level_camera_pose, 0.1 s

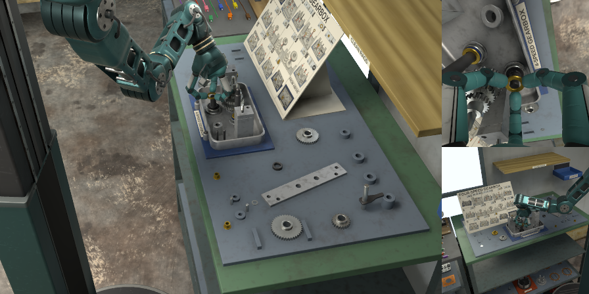R -35 999 1334, 2 100 4, -77 -1 64, 23, tips 0 -21 136, 17 10 136, -16 9 136. Base. Camera 1941, -1 66 75, 100 1 0
R491750584502600504423499564023t500500500i500500500m500500500 B500500500

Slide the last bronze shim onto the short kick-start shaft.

R492751587500600500423500564008t500504498i493496496m507496496
